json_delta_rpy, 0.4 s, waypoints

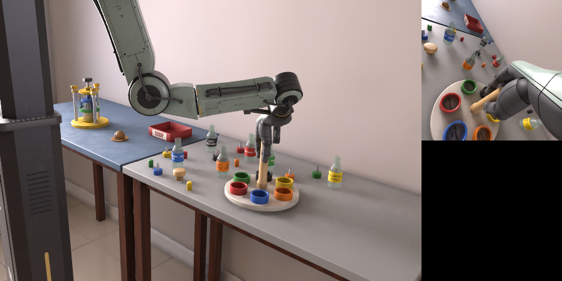R 523 -112 135, 2 1 -100, 54 84 2, 16, tips 20 39 148, 31 72 150, 7 76 149, -13 52 68. Base. Camera -277 -937 561, 56 77 -32, 82 -58 4

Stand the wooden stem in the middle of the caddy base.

{"arm": {"position": {"x": -0.2, "y": 2.3, "z": -3.2}, "rotation": {"roll": 0.0, "pitch": -0.4, "yaw": -35.2}, "grip": 0.01, "thumb": {"thumb_x": 1.3, "thumb_y": 16.7, "thumb_z": -5.1}, "index": {"index_x": -2.0, "index_y": -7.9, "index_z": -2.8}, "middle": {"middle_x": 0.5, "middle_y": -11.3, "middle_z": -4.7}, "ring": {"ring_x": 0.0, "ring_y": -0.9, "ring_z": 0.0}}, "base": {"forward": 0.1, "left": 0.0, "turn_left": 0.1}}
